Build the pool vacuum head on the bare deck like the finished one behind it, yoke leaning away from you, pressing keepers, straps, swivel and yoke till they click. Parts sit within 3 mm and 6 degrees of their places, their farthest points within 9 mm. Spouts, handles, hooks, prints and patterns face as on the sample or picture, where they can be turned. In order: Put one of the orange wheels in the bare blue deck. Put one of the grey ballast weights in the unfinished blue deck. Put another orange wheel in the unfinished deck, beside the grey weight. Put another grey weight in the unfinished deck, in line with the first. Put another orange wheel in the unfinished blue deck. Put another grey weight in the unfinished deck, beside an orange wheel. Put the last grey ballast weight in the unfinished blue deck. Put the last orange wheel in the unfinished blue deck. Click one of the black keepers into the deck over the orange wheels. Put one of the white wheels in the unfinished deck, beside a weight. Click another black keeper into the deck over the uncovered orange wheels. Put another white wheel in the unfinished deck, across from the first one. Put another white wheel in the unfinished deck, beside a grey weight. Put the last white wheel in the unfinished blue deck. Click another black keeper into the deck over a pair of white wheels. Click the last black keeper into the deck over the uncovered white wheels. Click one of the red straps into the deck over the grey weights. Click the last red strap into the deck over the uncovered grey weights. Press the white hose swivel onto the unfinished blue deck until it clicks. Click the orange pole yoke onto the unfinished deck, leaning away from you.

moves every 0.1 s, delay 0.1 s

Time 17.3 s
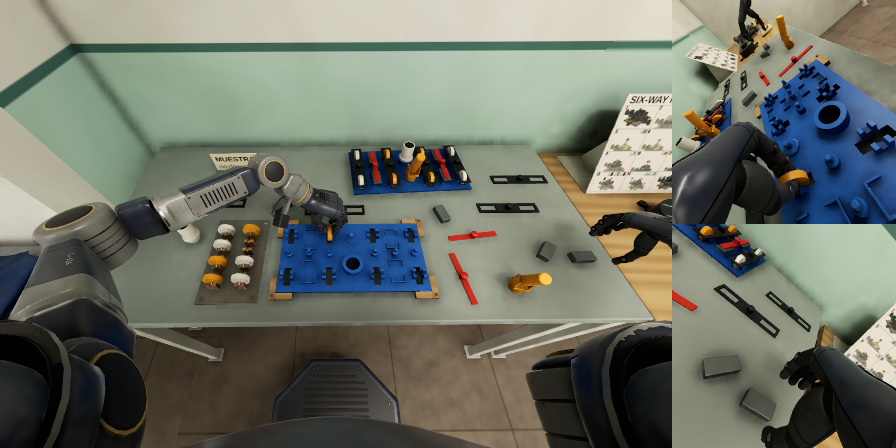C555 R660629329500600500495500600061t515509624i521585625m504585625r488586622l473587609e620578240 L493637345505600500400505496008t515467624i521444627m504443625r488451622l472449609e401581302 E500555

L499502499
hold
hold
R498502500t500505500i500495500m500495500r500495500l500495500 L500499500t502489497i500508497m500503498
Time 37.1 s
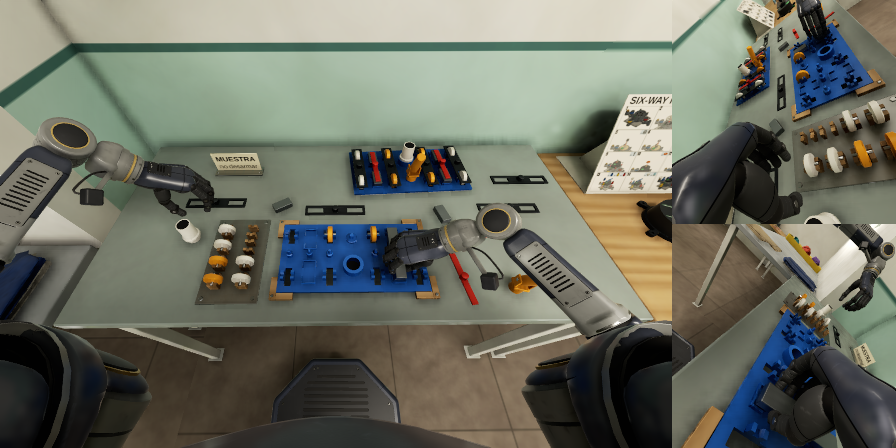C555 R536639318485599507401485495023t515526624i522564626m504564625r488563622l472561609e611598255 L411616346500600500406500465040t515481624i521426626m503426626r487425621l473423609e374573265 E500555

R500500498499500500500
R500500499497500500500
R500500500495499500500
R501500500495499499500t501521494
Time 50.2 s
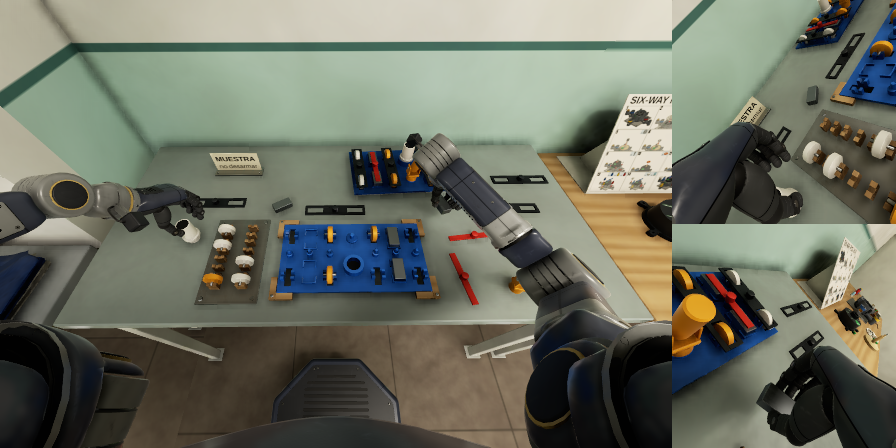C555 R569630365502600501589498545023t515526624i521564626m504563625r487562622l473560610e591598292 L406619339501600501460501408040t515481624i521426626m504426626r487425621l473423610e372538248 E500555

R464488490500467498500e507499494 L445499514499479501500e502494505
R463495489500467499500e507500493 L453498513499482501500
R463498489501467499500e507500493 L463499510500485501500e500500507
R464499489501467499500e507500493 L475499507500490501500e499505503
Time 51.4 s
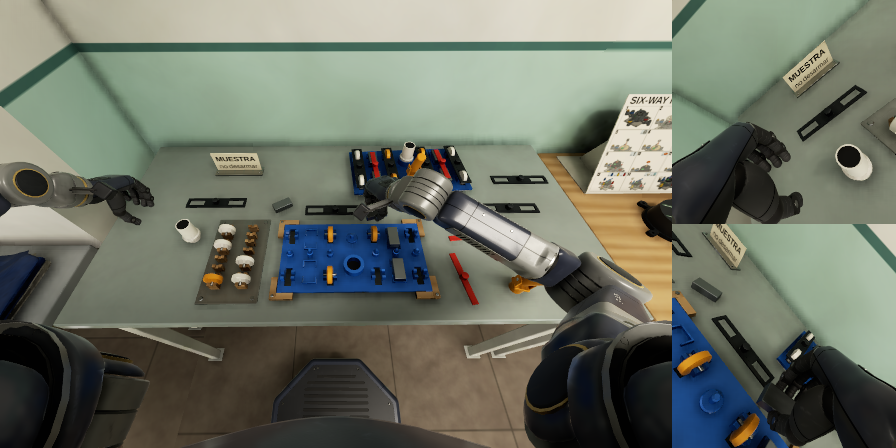C555 R520626352501599510460491591023t515526624i521564626m504563625r487562622l473560610e599594288 L377619347500600500497500400040t515481624i521426626m504426626r487425621l473423610e372538249 E500555

R464498489502467501500e498487513
R465499490501467501500e496486516
R465499490501467501500e491486519
R464500490502467502500e486489520
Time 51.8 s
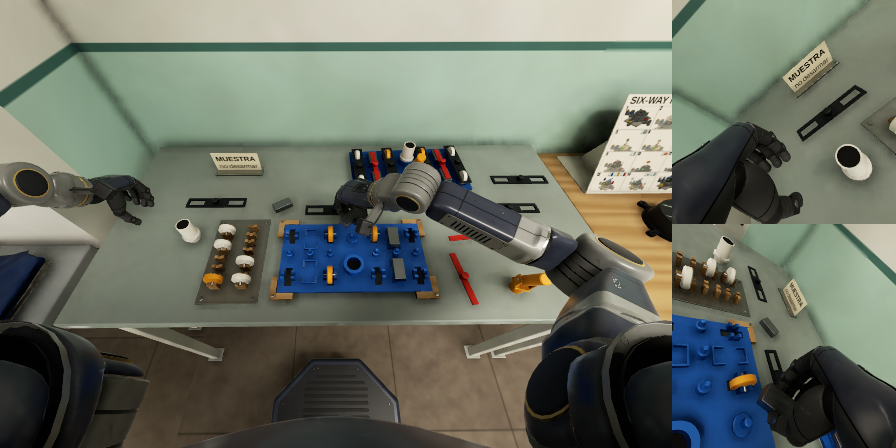C555 R503626348496599512420490560023t515526624i521564626m504563625r487562622l473560610e598588294 L377619347500600500497500400040t515481624i521426626m504426626r487425621l473423610e372538249 E500555

R464502490502468502500
R465505490501468502500
R467510491501469502500
R474517493501476501500t499521494i500486495
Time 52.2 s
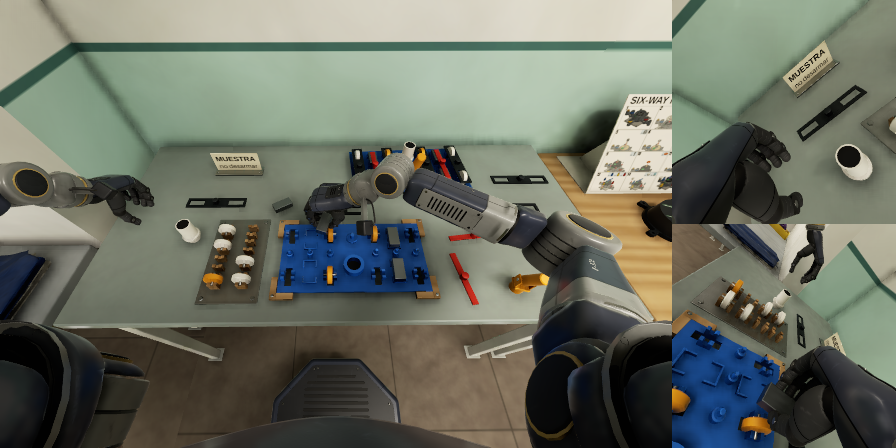C555 R487628344488599509402487515023t515526624i521564626m504563625r487562622l473560610e590585302 L377619347500600500497500400040t515481624i521426626m504426626r487425621l473423610e372538249 E500555

R483522494501483501500
R492519496501491501500
R499513498e495505499
hold
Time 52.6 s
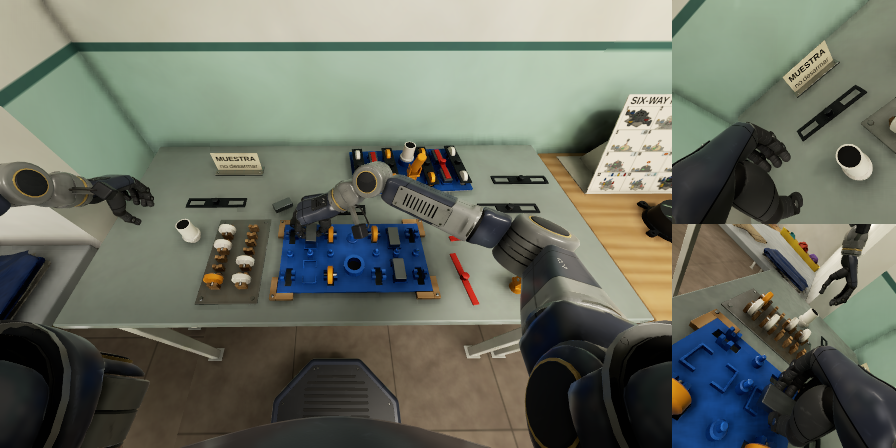C555 R480636342485599507401486493023t514525624i521563625m504563625r487562622l473560610e581591305 L378619347500600500497500400040t515481624i521426626m504426626r487425621l473423610e372538249 E500555

R502501499500500500500 L501499499
hold
hold
R500498499
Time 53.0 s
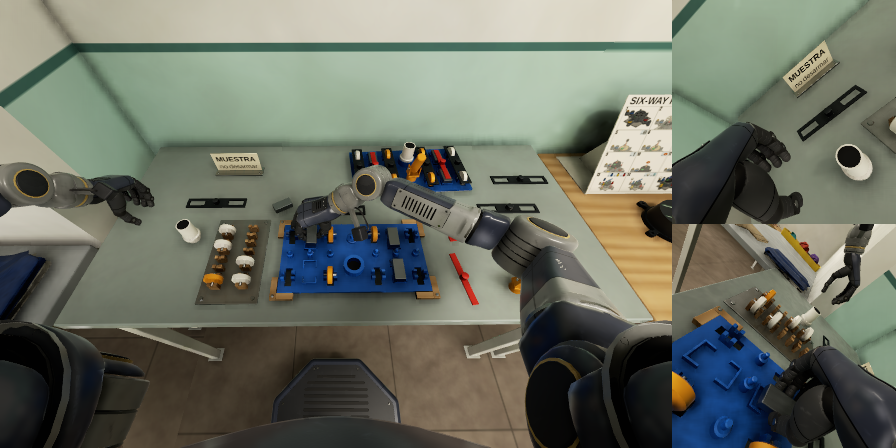C555 R480638342485599507401486493023t514525624i521563625m504563625r487562622l473560610e581591305 L377620347500600500497500400040t515481624i521426626m504426626r487425621l473423610e372538249 E500555

R500497498500501500500
R499497497500502500500
R500500498
R501503499
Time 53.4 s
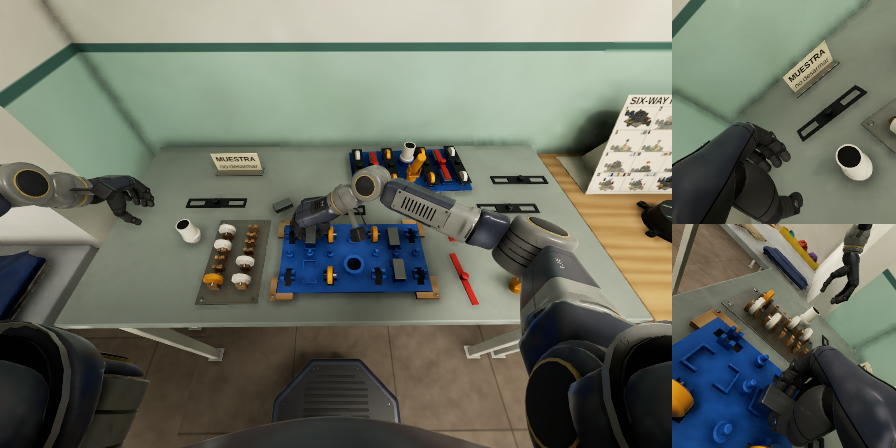C555 R479638341485599507401486495023t514525624i521563625m504563625r487562622l473560610e580591305 L378620347500600500497500400040t515481624i521426626m504426626r487425621l473423610e372538249 E500555

R501503499t502522493i499488496
R501501498
R501500498499500500500
R501500498498500500500
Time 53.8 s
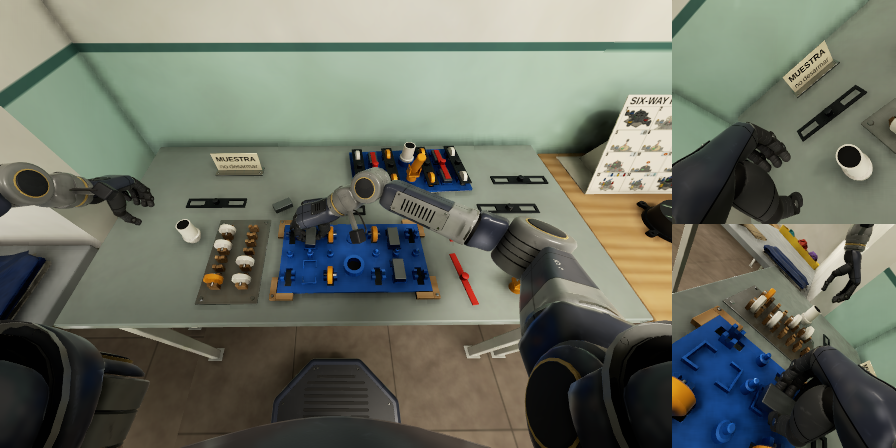C555 R480639341486599507401486495023t514525624i521563625m504563625r487562622l473560610e580592305 L378620347500600500497500400040t515481624i521426626m504426626r487425621l473423610e372538249 E500555

R501500499496499500500
R501500500495499500500
R501499500496500499500
R502499499499500498500
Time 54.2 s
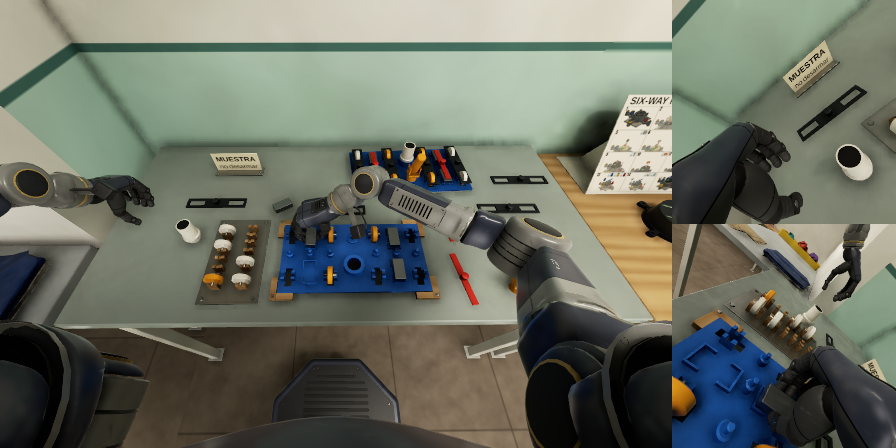C555 R480640341486599501401486495023t515526624i521563625m504563625r487562622l473560610e579592305 L378620347500600500497500400040t515481624i521426626m504426626r487425621l473423610e372538249 E500555

R501500499500500496500
R499501499500500494500
R498502499500500494500
R498502499501500495500
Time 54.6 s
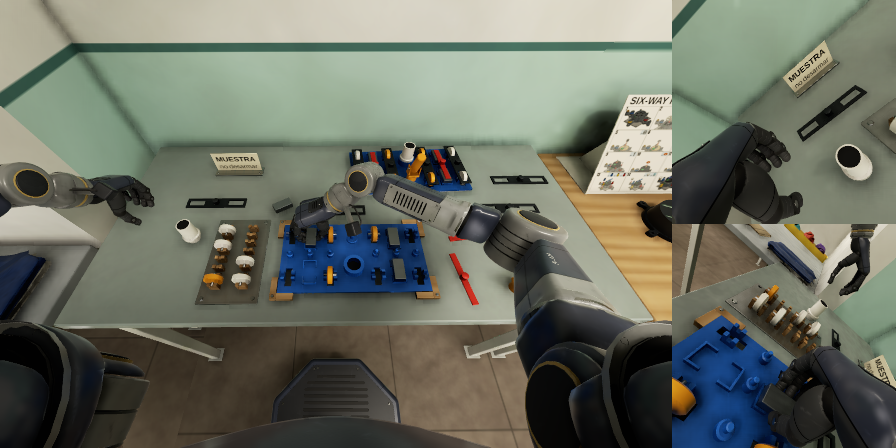C555 R480641341492600500400492495023t515526624i521563625m504563625r487562622l473560610e577590307 L377620347500600500497500400040t515481624i521426626m504426626r487425621l473423610e372538249 E500555

R499501500501500497500
hold
R501498499
hold
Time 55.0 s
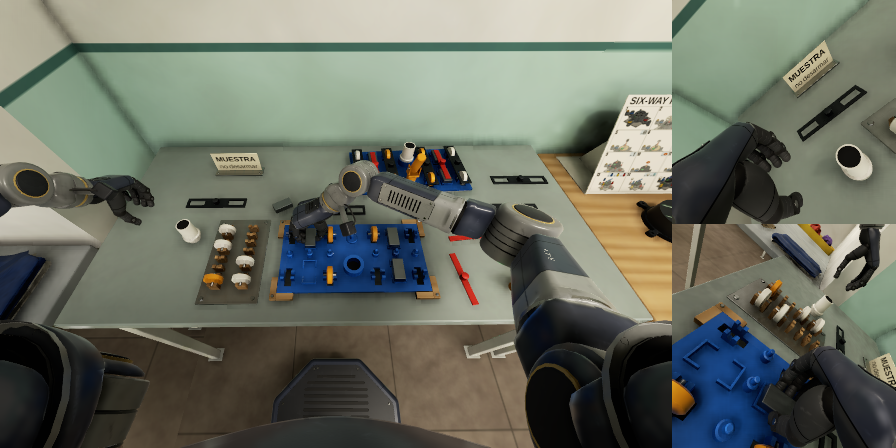C555 R479642342497600500400497495023t515525624i521563625m504563625r487562622l473560610e575588309 L377620347500600500497500400040t515481624i521426626m504426626r487425621l473423610e372538249 E500555

R501499499t501517496i499490497m501496498r501498499
Rt500506499i500497499m500499499r500499500
R500498499t500499500i500501500m500501500r500501500l500501500
Rt500498500i500502500m500502500r500502500l500503500
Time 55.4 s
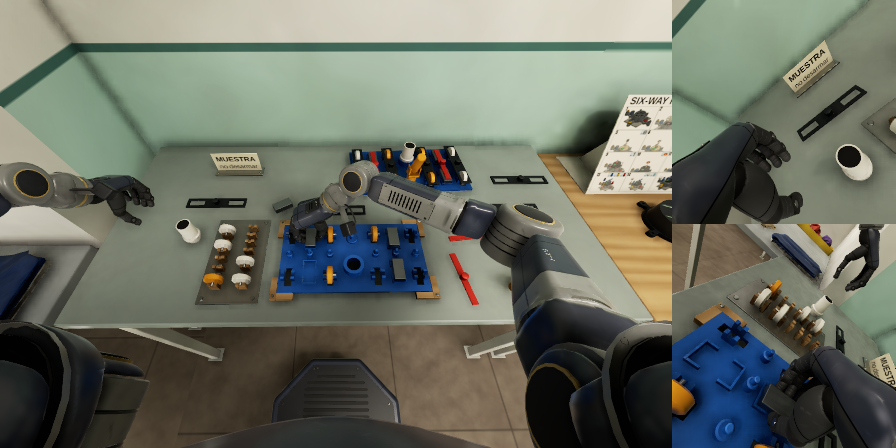C555 R479642341497600501400497495024t514524624i521564625m504564625r487563622l473560610e575588309 L378620347500600500497500400040t515481624i521426626m504426626r487425621l473423610e372538249 E500555

R501497499t500497500i500503500m500503500r500504500l500504500
R501494499t500497500i500504500m500504500r500505500l500505500e500494503
R501489500t500490500i500513500m500513501r500515500l499517500
R499481502500503500500t501490500i500514500m500515501r500516500l498520500
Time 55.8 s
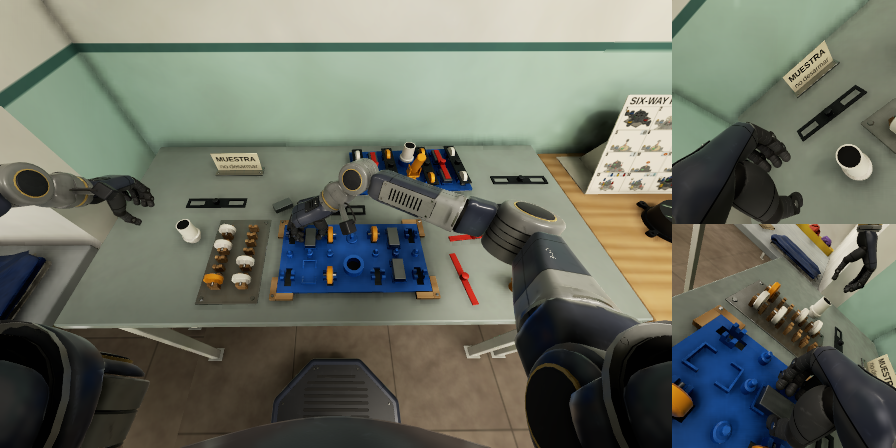C555 R479640342497600501400497495032t514521624i521568625m504568625r487568622l472565610e575587310 L378620347500600500497500400040t515481624i521426626m504426626r487425621l473423610e372538249 E500555

R496474506500507500500i500511500m500511500l500515499
R489474514500515499500l501507499
R482479523500524499500e484479514
R478487529500529499500e479480514
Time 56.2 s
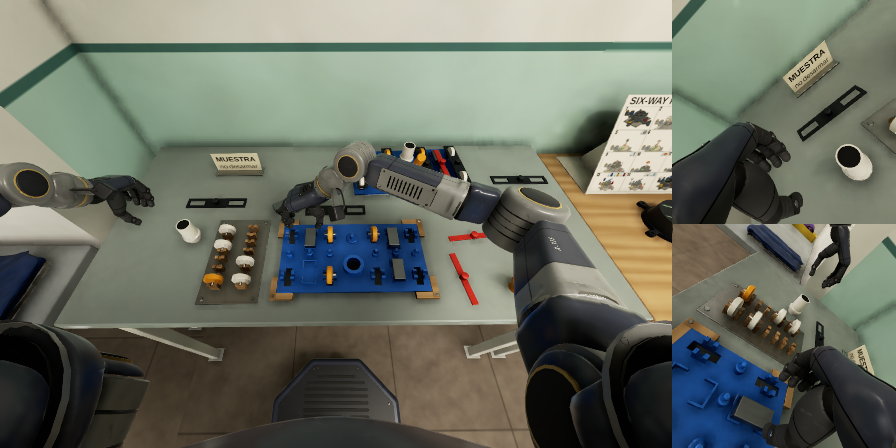C555 R475629347498600501401498512054t515512624i521581626m504581625r487582622l472584609e574581313 L377620347500600500497500400040t515481624i521426626m504426626r487425621l473423610e372538249 E500555

R477493530500530500500e474484512
R477497530500531500500t500501500e469488510
R478500530500531500500e464489509
R479502529500530500500e460491507
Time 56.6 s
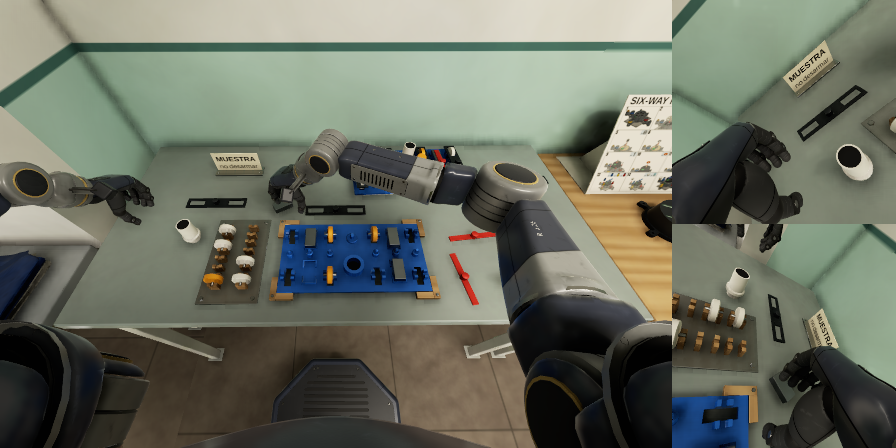C555 R465627360499600501417499555055t515512624i521581626m504581625r487582622l472584609e563573318 L378619347500600500497500400040t515481624i521426626m504426626r487425621l473423610e372538249 E500555

R480505528500528500500e457494504
R484510522500523500500
R489514515500517500500
R496515508500509499500
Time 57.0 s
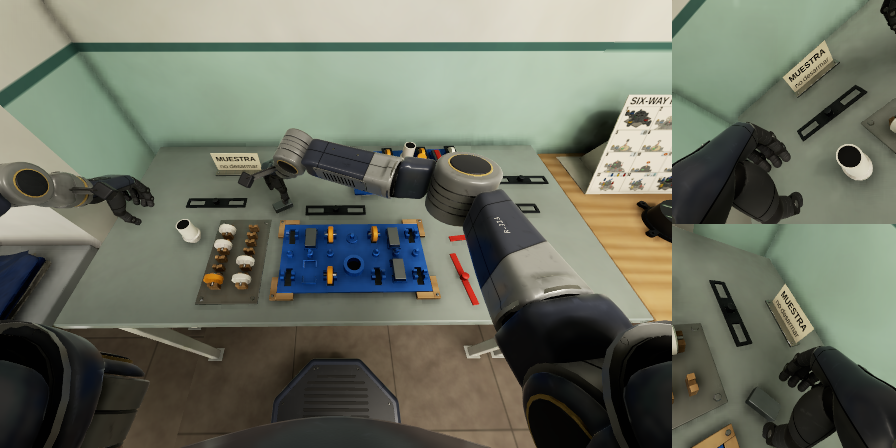C555 R457629371499600500441500580054t515512624i521581626m504581625r487582622l472584609e546570320 L378619347500600500497500400040t515481624i521426626m504426626r487425621l473423610e372538249 E500555

R500511502
R501506499
hold
hold
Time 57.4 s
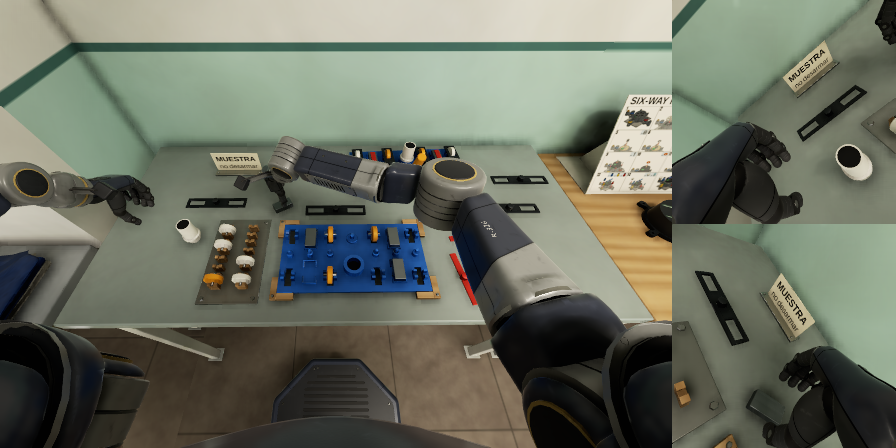C555 R455634373500600500447500585054t515512624i521581626m504581625r487582622l472584609e541572319 L378619347500600500497500400040t515481624i521426626m504426626r487425621l473423610e372538249 E500555

L501499499500499500500
hold
hold
R502501499500501501500t500504500i500496500m500496500r500496500l500495500
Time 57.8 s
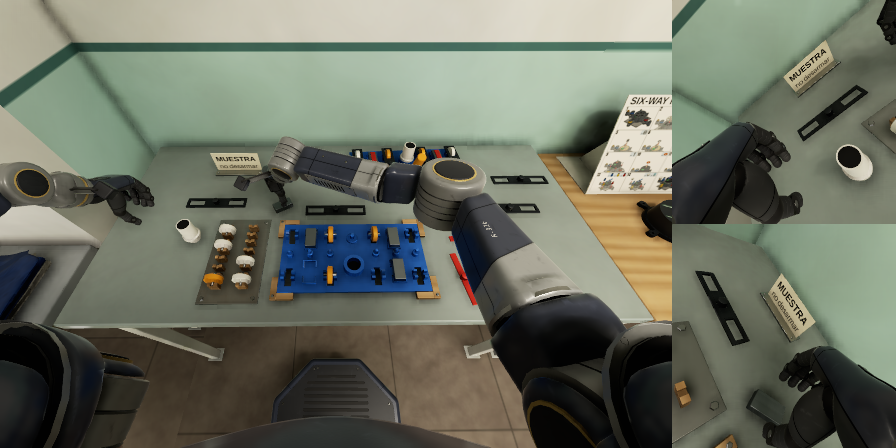C555 R455634373500600500447500585054t515512624i521581626m504581625r487582622l472584609e541573319 L378619347500600500498500400040t515481624i521426626m504426626r487425621l473423610e372537249 E500555

R502505499t500505500i500495500m500495500r500495500
R502509500500502500500t500505500i500495500m500495500r500495500l500495500
R502512500t500504500i500495500m500495500r500495500l500495500
R501515499t500504500i500495500m500495500r500495500l500495500
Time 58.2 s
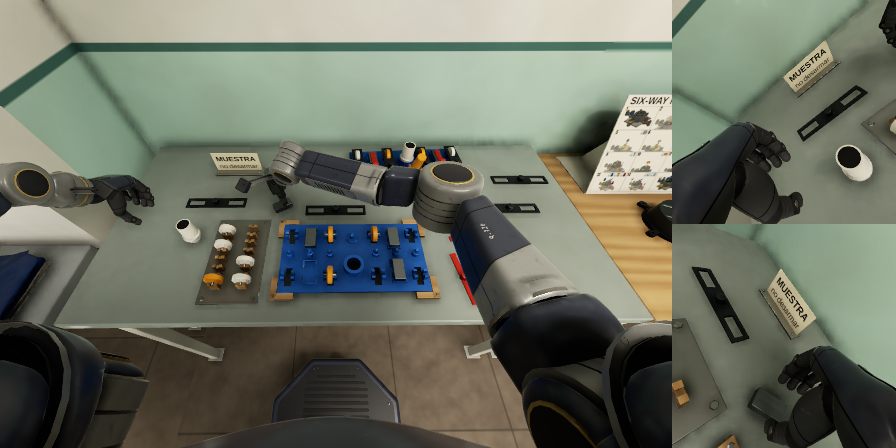C555 R456637374500600500449500586045t515517624i521577626m504577625r487578622l472579609e541574318 L378619347500600500498500400040t515481624i521426626m504426626r487425621l473423610e372537249 E500555

R501515499t500504500i500494500m500495500r500494500l500495500
R501512500t500504500i500494500m500495500r500494500l500495500
R502509499t500504500i500494500m500495500r500494500l500495500
R501505499t500504500i500494500m500495500r500494500l500495500
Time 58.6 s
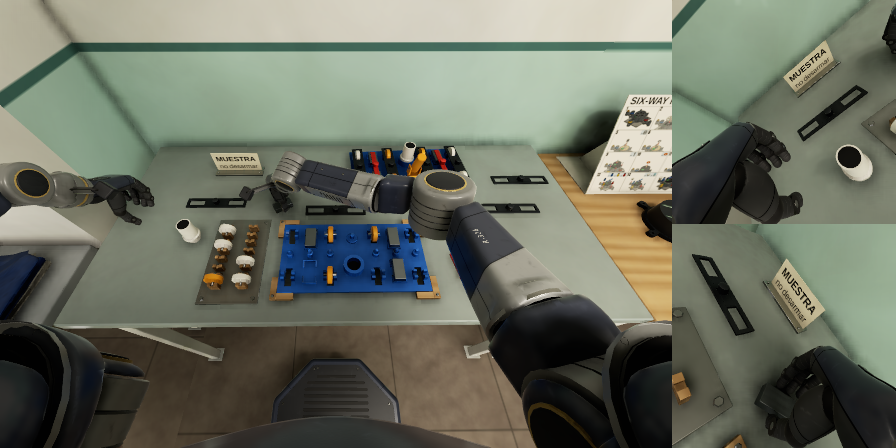C555 R456644374500600500449500586032t515522624i521569626m504570625r487570622l472572609e540577317 L378619347500600500498500400040t515481624i521426626m504426626r487425621l473423610e372537249 E500555

R501501499t499504500i500494500m500495500r500494500l500495500
Rt499504500i500500499m500495500r500494500l500495500
Rt499500500m500495500r500494500l501495500
Rt500505499i500496499m500500499r500498499l501494500
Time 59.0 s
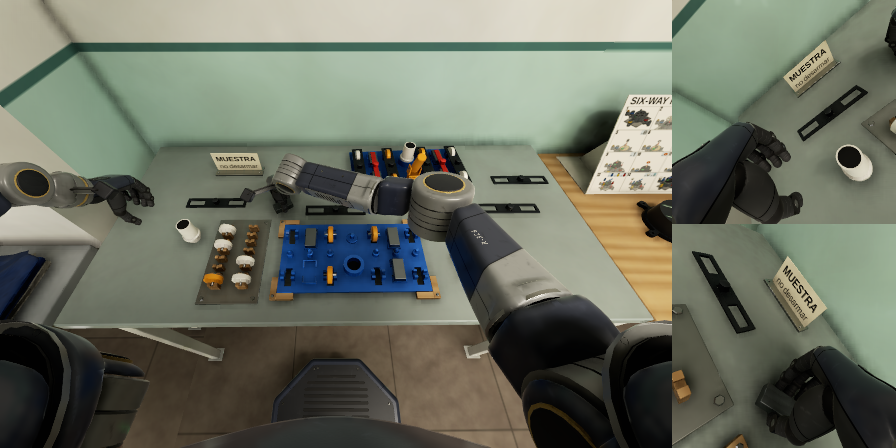C555 R456645374500600500449500586026t515524625i521565626m504565625r487564622l472566609e540578317 L378619347500600500498500400040t515481624i521426626m504426626r487425621l473423610e372537249 E500555

Rt501514497i500491499m500498499r500497499
Rt502522493i500488497m500497498r500497499
R501498499t502523493i499488496m500495498
R501493499t501523493i499487496m500495498l500499500e499494502
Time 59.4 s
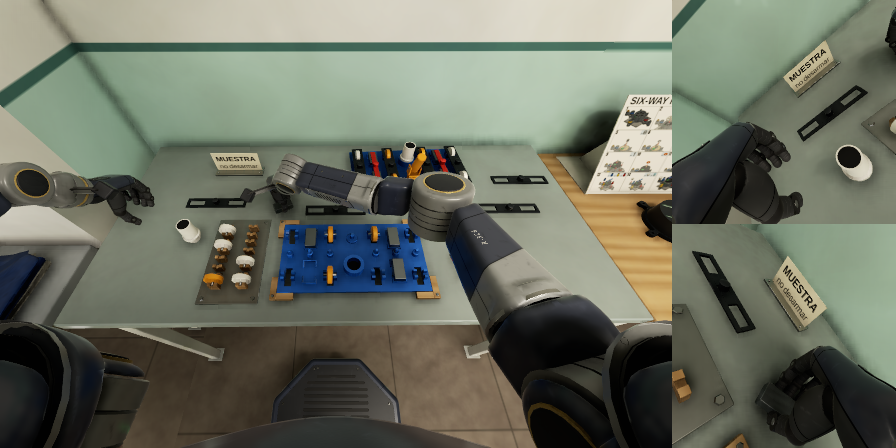C555 R456645374500600500449500586023t516525624i521564625m504564625r487562622l473561609e540578317 L378619347500600500498500400040t515481624i521426626m504426626r487425621l473423610e372537249 E500555

R501485498i499486496r501496499
R503474493501497501500
R507465485502493501500
R515465471503484500500e536486505
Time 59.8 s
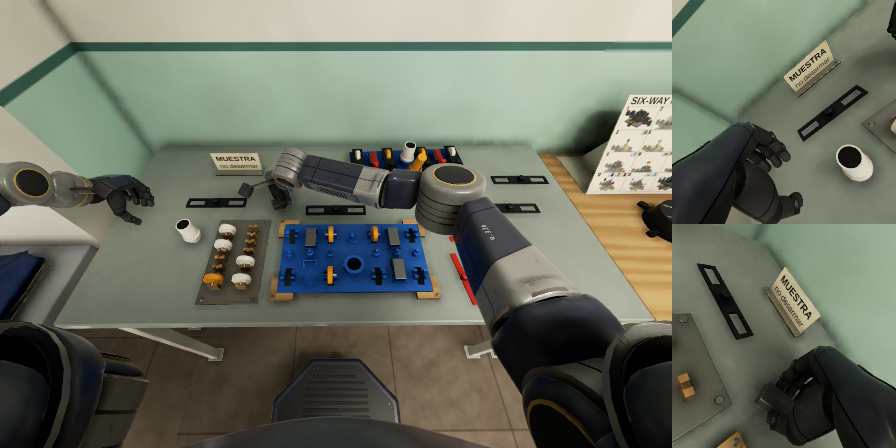C555 R457637372499600501446499584023t516526624i521564626m504564625r487562622l473560609e543575318 L378619347500600500498500400040t515481624i521426626m504426626r487425621l473423610e373537249 E500555

R521472455503476500500e548491501
R525483446504471501500e553499495
R526492443504469502500e552503490
R526498442503468503500e548505486
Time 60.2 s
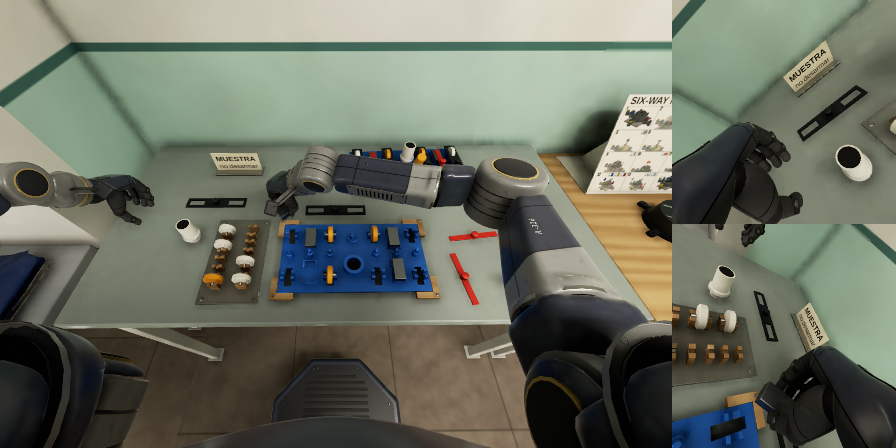C555 R464627356498600506423494564023t516526624i521564626m504563625r487562622l473560609e563571319 L378619347500600500498500400040t515481624i521426626m504426626r487425621l473423610e372537249 E500555

R525500442503468503500e544504484
R525504443503468503500e539505482
R524510446502469503500e533508481
R519517458501476503500t500522494e523513483
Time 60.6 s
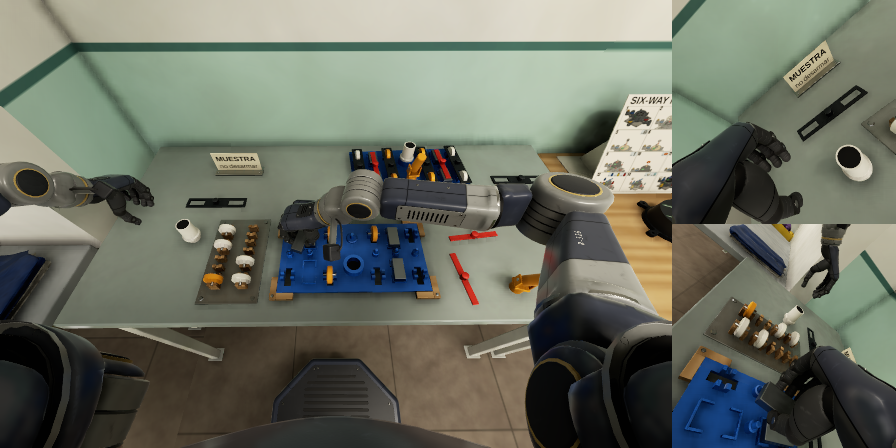C555 R476628328489599509402488514023t516526624i521564626m504563625r487562622l473560609e583573312 L378619347500600500498500400040t515481624i521426626m504426626r487425621l473423610e372537249 E500555

R513522471501484503500e514516486
R506521484500491502500
R502515494
R501507499
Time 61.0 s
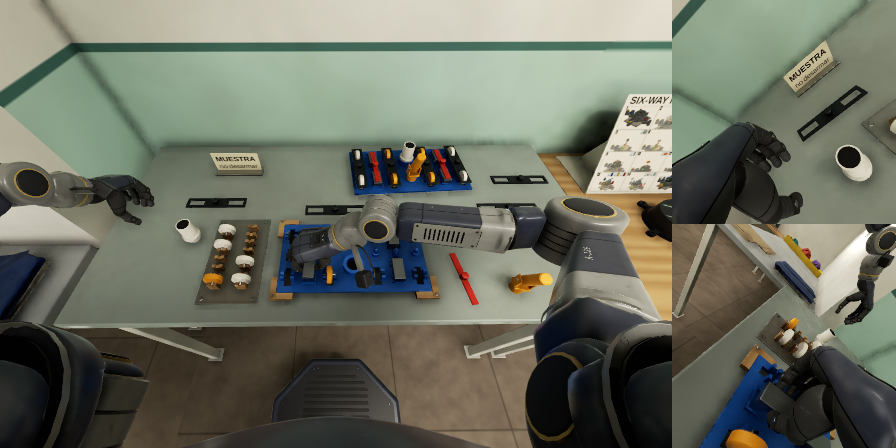C555 R480637318484598507401485493023t516526625i521564626m504563625r487562622l473560609e590579305 L377619347500600500498500400040t515481624i521426626m504426626r487425621l473423610e372537249 E500555

hold
hold
Rt499522493m501496499
R501498499500498499500
R500498500500497499500
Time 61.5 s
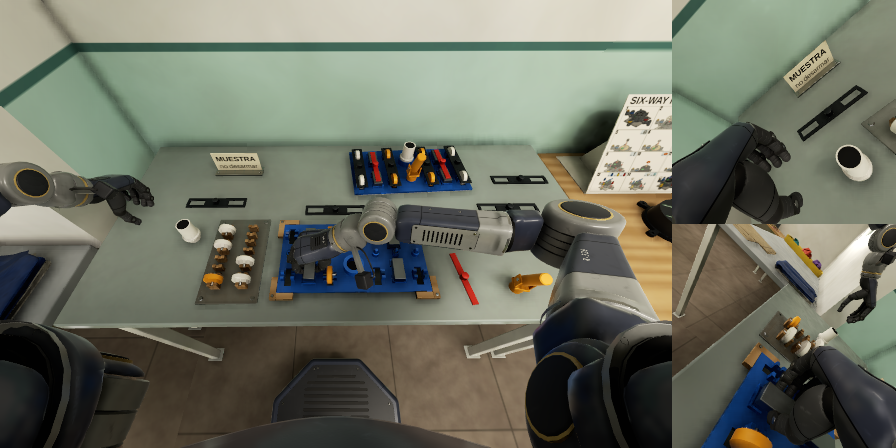C555 R480638318484599507401485493023t515526625i521564626m504564625r487562622l473560609e590580305 L378619347500600500498500400040t515481624i521426626m504426626r487425621l473423610e372537249 E500555

R500500501
R500503500
R501503498
R501501498
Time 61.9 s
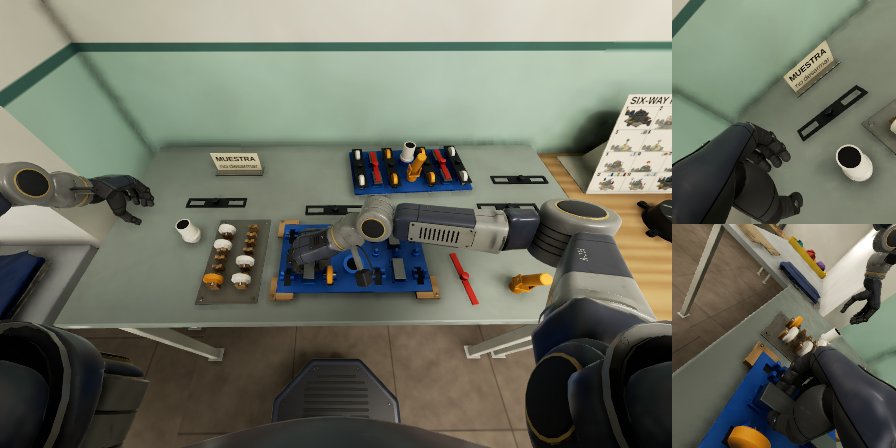C555 R480639318485599506401486491023t515526625i521564626m504564625r487562622l473560609e589581305 L378619347500600500498500400040t515481624i521426626m504426626r487425621l473423610e372537249 E500555

R501500498500499500500
R501500498498499500500
R501500499496500500500
R501500500495500500500
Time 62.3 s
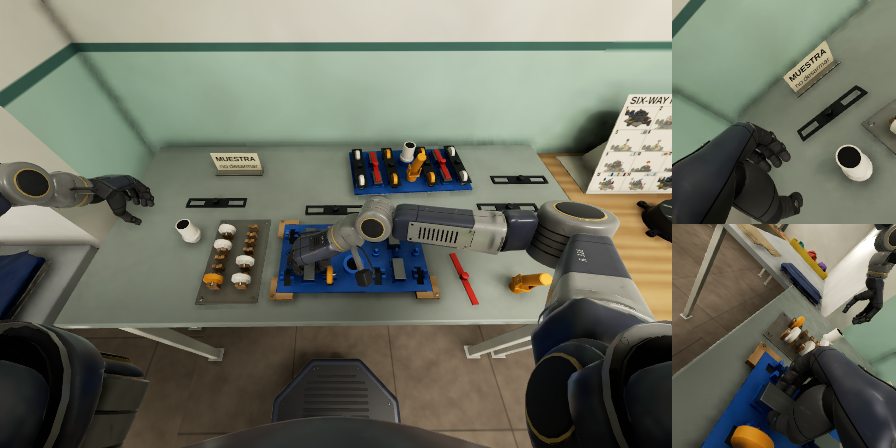C555 R480640318485599505402486490023t515526625i521564626m504564625r487562622l473560609e589581305 L378619347500600500498500400040t515481624i521426626m504426626r487425621l473423610e372537249 E500555

R501500500496499499500
R502500500499499498500
R501501500500500496500e494490508
R500502499500500494500
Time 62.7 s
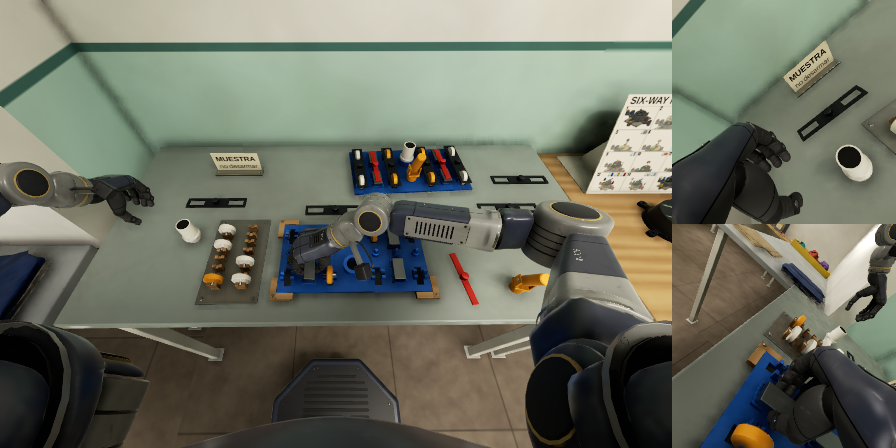C555 R480640318487599500401487490023t515526624i521564626m504564625r487562622l473560609e587582306 L378619347500600500498500400040t515481624i521426626m504426626r487425621l473423610e372537249 E500555

R499502500501500493500
R499502500501500494500t500521493i500485495
hold
hold
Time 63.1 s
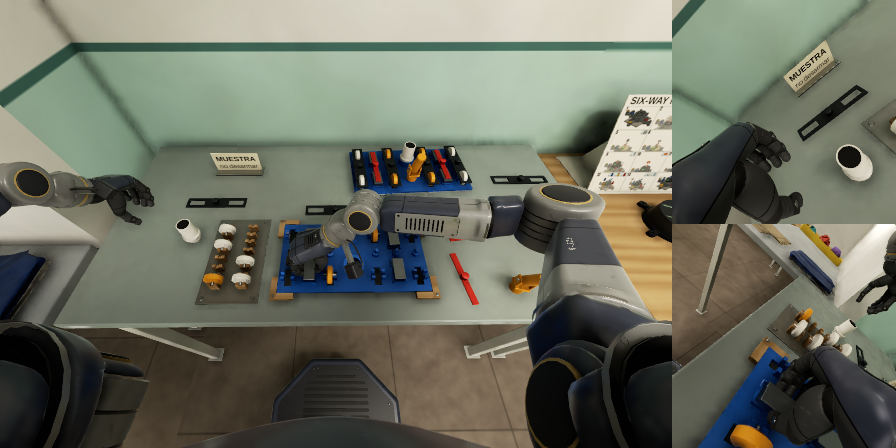C555 R480641318496600500401496490023t515526624i521564626m504564625r487562622l473560609e583577310 L378619347500600500498500400040t515481624i521426626m504426626r487425621l473423610e372537249 E500555

R501499499
hold
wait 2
R501500498
hold
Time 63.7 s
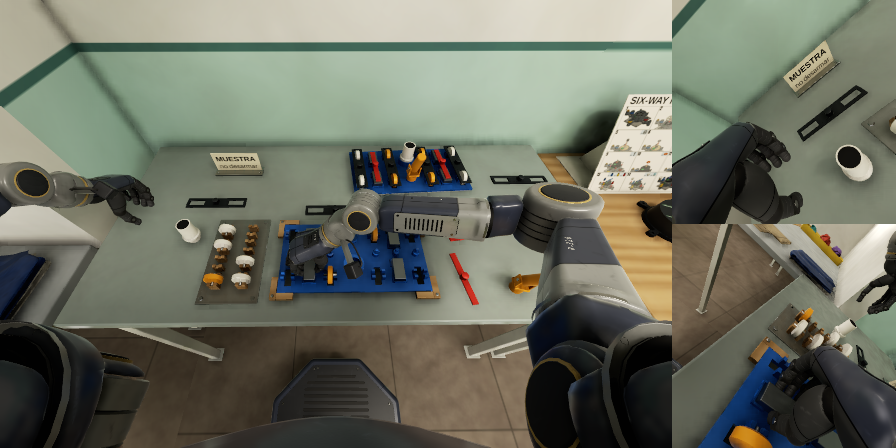C555 R480641318496600500401496490023t515526624i522564626m504564625r487562622l473560609e583577311 L378619347500600500498500400040t515481624i521426626m504426626r487425621l473423610e372537249 E500555

hold
Rt500516496i499489497m500497499r500496499 L502499498500503500500
R501499498t500506499i500496499m500499500r500499500 L504499496500507500500
Rt500499500i500501500m500501500r500501500l500501500 L507499494500513500500
Rt500498500i500502500m500502500r500502500l500503500 L510499492501518500500
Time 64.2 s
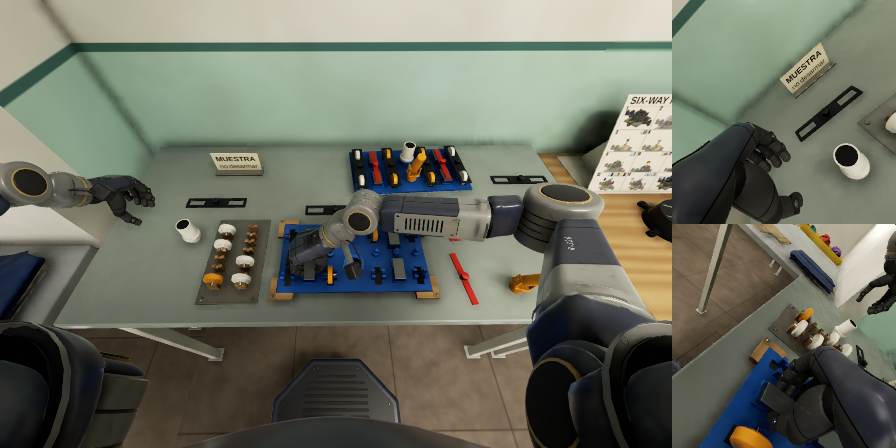C555 R480641318496600500401496490024t515525624i521564626m504564625r487562623l473560609e583577310 L378619346500600500493500400040t515481624i521426626m504426626r487425621l473423610e372540248 E500555

R501499499t500497500i500503500m500503500r500503500l500504500 L513499489501524500500
R501498499t500496500i500504500m500504500r500504500l500505500 L515499487500530500500e498525497
R501493500t500490500i500512500m500512500r501511499l500516500 L517499487500533500500
R502487500500501499500t500484500i500519500m500519500r501517499l499524500 L517498487500533500500
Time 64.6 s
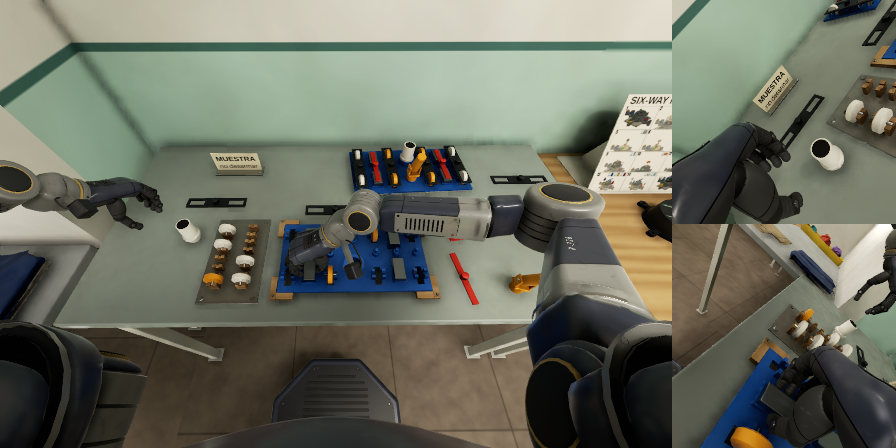C555 R480641318496600500401496490030t515522625i521568626m504567626r487566623l473564609e583576311 L383619342500600500458500409040t515481624i521426626m504426626r487425621l473423610e370550244 E500555

R507478501500503499500t500479500i500524500m500524500r500524500l498525498e506484500 L517499486500533500500e499514511
R515472504500507500500t500473498i500525499m500525499r500520500l500521495e515480496 L517500486500533500500e501509515
R532476510500516500500t500478497m500521499r500521499l501515494e531480486 L517499486500533500500e501507518
R548484516500524500500t500488498i500510498l501509496e543483474 L518499486500534501500e500505520
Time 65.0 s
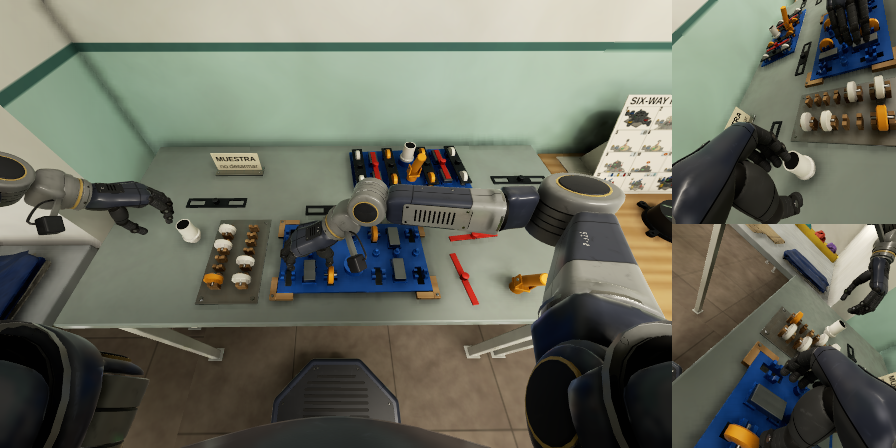C555 R483632319497600501400497496081t515499625i522595626m504594626r488591623l471593607e587571310 L391619337500600501419501441040t515481624i521426626m504426626r487425621l473423610e370558247 E500555

R556491519500528500500m500505500r500510499l500506497e545487466 L518498486500533501500e501502521
R557496519500529500500t500501500e541491463 L517499486499533500500e504501522
R557499519500530499500e535494461 L516500486499533500500e502501523
R557499520500530499500e530497461 L516500487500533500500e504499522
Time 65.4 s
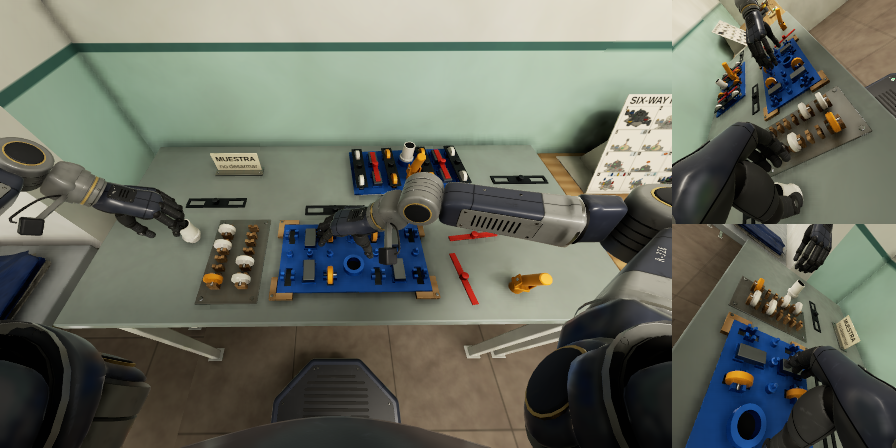C555 R505628328497600502407497536096t515487623i522605624m504607625r488606621l472604603e605565296 L398619331500600501401500488040t515481624i521426626m504426626r487425621l473423610e370559256 E500555

R557499520500529499500e525499462 L516500487500533500500e505498522
R557500520500529499500e520501464 L517499486500533500500e505497522
R557500520499530500500e515502467 L517499486500533500500e504496522
R557499519499530500500e511505471 L517499486500533501500e507497520
